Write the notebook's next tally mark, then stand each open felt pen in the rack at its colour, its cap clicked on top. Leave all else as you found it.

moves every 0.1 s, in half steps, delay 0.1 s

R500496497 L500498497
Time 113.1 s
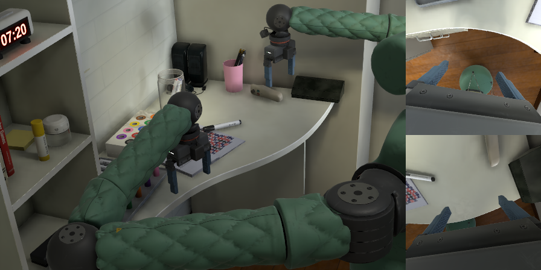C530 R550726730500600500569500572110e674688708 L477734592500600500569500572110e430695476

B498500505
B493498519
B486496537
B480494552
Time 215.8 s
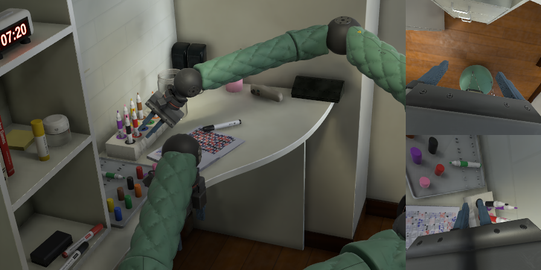C530 R437736665431572497429433520021e597676699 L478734538500600500544500590110e469695414

R468510446563452491500e421470456
R467508447562452490500e422470453
R465512449562452487500e421472449
R465516451562450487500e416472442
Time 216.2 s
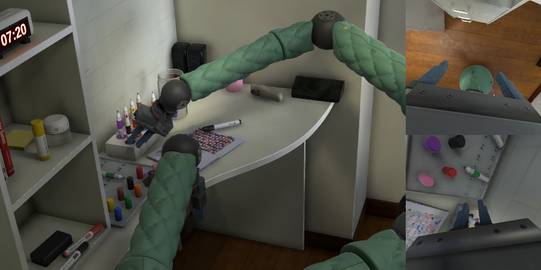C530 R430738654434575508428440465021e584668691 L478734538500600500544500590110e469695413

R463516453561450485500
R462516458559452482500
R460518462558452481500
R467518472547460483500
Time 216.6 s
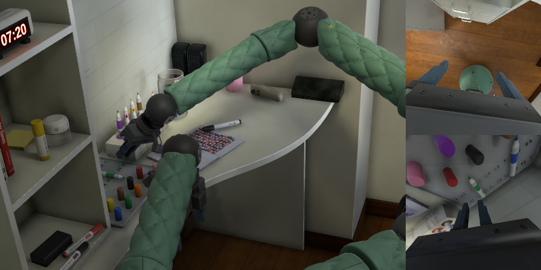C530 R422742645438576518444472422021e569661680 L478734538500600500544500590110e469695413

R478516484533472488500
R488506494520484493500e466502470
Re477506482
R502496499
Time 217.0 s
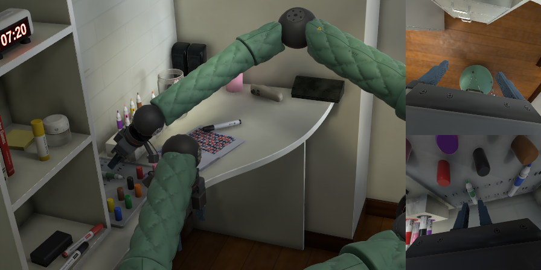C530 R417746640441577524462500408021e560658672 L478734538500600500544500590110e469695414

hold
R503498500
hold
hold
R504498505
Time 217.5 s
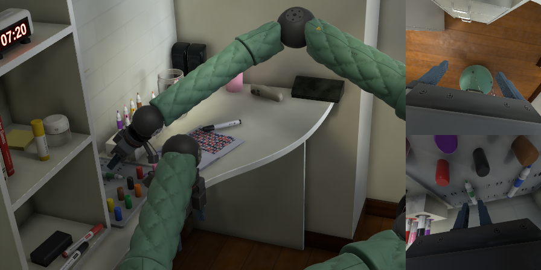C530 R416746640441577525462500408021e560658671 L478734537500600500544500590110e469695413

hold
hold
hold
R497504502
R490514507
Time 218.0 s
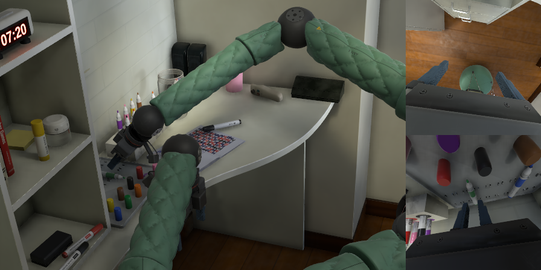C530 R416746641441577525462500408021e560658672 L478734538500600500544500590110e469695413

R481528511
R473536514
R475536513500498500500
R478528511
